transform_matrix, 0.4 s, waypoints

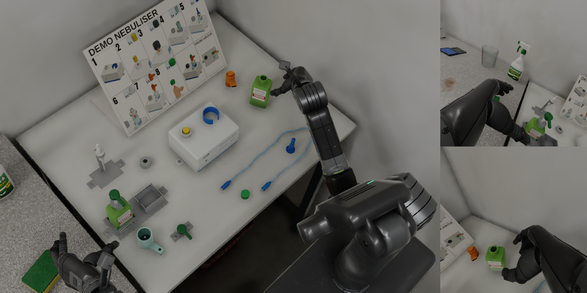R 496 -443 147, 58 13 -80, 21 -98 0, 39, tips 15 10 124, 15 84 125, 6 43 74, -10 40 66, -21 39 60. L 438 261 232, 53 -63 -57, -77 -64 0, 96, tips 15 12 123, 21 -106 124, 4 -106 125, -13 -107 122, -28 -104 102. Base. Camera -25 366 1322, 35 -39 -85, -69 -73 5
right matrix: 0.788 0.206 0.580 0.496 0.163 -0.978 0.126 -0.443 0.593 -0.005 -0.805 0.147; gripper: 0.039; thumb: 0.015 0.010 0.124; index: 0.015 0.084 0.125; middle: 0.006 0.043 0.074; ring: -0.010 0.040 0.066; little: -0.021 0.039 0.060
left matrix: 0.367 -0.767 0.526 0.438 -0.440 -0.641 -0.629 0.261 0.820 -0.001 -0.573 0.232; gripper: 0.096; thumb: 0.015 0.012 0.123; index: 0.021 -0.106 0.124; middle: 0.004 -0.106 0.125; ring: -0.013 -0.107 0.122; little: -0.028 -0.104 0.102
base: 0.000 0.000 0.000

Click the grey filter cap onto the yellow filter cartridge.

right matrix: 0.782 -0.254 0.569 0.472 -0.209 -0.967 -0.144 -0.525 0.587 -0.007 -0.809 0.098; little: -0.021 0.039 0.059
left matrix: 0.366 -0.767 0.527 0.439 -0.439 -0.641 -0.629 0.261 0.820 -0.001 -0.572 0.232
